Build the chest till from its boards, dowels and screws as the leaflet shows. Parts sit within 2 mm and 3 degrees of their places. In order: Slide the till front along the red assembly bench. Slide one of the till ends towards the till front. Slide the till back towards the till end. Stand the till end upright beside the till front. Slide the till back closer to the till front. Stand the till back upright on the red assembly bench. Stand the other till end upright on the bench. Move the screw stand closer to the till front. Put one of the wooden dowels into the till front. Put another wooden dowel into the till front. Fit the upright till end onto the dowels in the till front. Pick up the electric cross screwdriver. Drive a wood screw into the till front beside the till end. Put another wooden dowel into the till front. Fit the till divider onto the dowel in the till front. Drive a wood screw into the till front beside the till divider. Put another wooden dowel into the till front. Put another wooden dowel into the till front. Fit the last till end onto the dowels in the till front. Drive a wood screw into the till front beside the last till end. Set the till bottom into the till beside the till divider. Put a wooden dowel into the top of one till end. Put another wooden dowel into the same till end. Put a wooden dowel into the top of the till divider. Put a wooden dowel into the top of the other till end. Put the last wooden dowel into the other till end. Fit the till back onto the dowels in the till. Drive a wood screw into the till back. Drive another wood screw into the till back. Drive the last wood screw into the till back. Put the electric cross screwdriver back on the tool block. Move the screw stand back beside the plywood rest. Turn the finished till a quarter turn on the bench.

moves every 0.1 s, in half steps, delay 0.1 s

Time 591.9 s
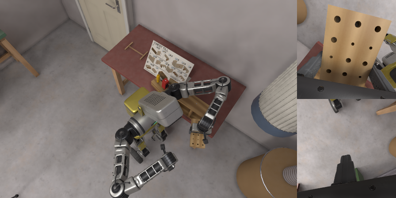C565 R522809289500600500586500550000e461768254 L575809337500600500401500516090e611760399

B493500507
B485499515
B476499523
R497498503 L497496503 B467499532
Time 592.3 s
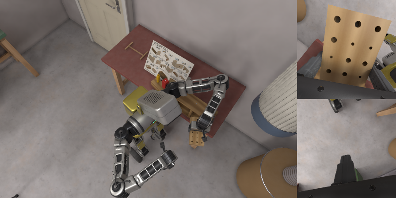C565 R522809293500600500585500553000e461768256 L573809343500600500401500513090e609760404

R500498503 L499496504 B459499540
B452498546
B446498552
B441497557
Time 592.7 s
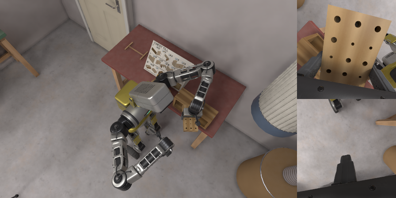C565 R519809311500600500577500563000e463768265 L563809367500600500400500500090e592760430

L499498501500498500500 B437496562
B435496564
B433496566
R500500500 B432496566
